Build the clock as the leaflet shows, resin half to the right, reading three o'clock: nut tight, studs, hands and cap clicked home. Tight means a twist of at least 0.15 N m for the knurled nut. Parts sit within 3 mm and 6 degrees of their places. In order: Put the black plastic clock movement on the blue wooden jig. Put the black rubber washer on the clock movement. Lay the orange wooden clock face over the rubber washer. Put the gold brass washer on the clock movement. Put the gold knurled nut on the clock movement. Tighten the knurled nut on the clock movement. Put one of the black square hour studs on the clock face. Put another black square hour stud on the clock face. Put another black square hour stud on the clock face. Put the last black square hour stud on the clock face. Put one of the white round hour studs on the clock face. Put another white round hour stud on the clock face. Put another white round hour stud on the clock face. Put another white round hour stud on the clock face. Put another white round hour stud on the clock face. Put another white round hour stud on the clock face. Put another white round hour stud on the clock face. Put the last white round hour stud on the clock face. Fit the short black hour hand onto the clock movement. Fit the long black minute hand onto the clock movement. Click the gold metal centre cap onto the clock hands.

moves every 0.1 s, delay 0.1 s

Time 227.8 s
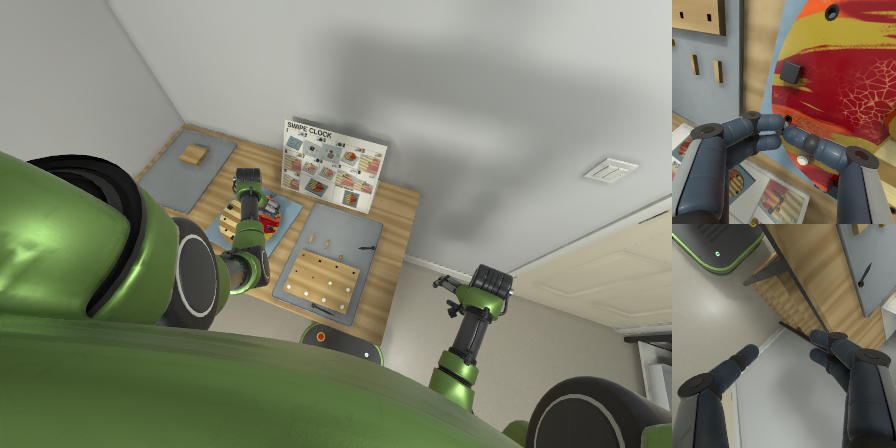C563 R588713295475591535448458574056t500463645i512536647m488536647e548654215 L435728377541591489412542524000t500508629i512492631m488491631e445649296

L501507499
L500506499
L500505499
L500504499
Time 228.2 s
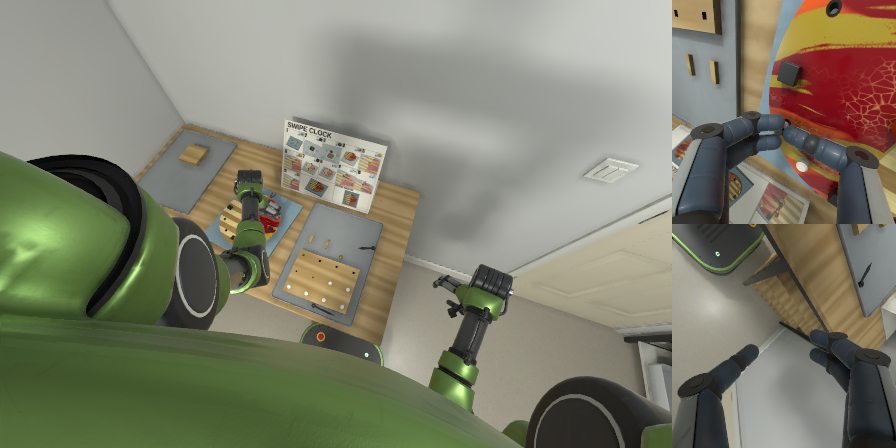C563 R588713295475591534448458574056t500463645i512536647m488536647e548654215 L435730377541591489412542524000t500508629i512492631m488491631e445649297

hold
hold
hold
hold
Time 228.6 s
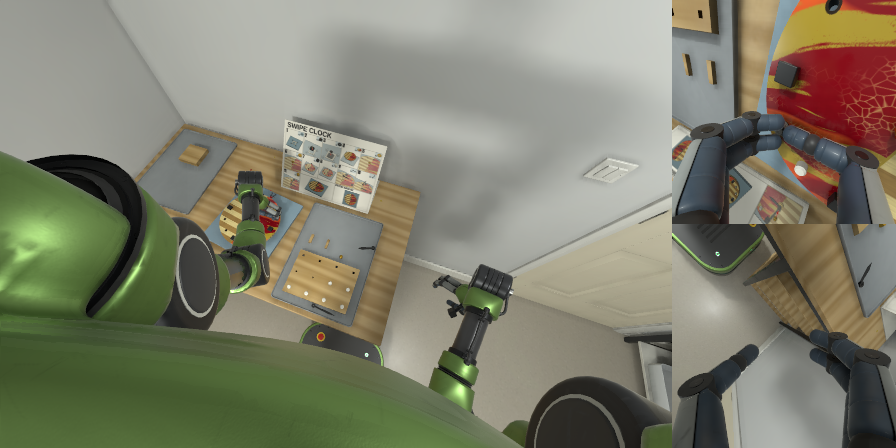C563 R588713295475591535448458574056t500463645i512536647m488536647e548654215 L435731377541591489412542524000t500508629i512492631m488491631e445649297

L500501499
L500503499
L500505499
L500505499
